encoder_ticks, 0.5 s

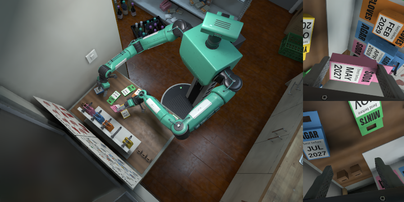R joints 43 32 -32 82 45 -81 19, 747 -293 120, 42 15 -89, -11 99 12, 76. L joints 81 11 -110 94 11 -68 29, 688 -74 153, 88 -17 -45, 48 17 86, 84. Torso joints 742. Base. Camera 745 407 1441, -20 -30 -93, -85 53 1
2542,2409,1685,2986,2554,1131,2259,76,2974,2168,792,3113,2171,1273,2373,84,742,0,0,2048

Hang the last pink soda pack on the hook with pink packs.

2656,2372,1630,2727,2571,983,2197,76,2931,1938,742,2758,2024,1253,2363,81,742,0,0,2048
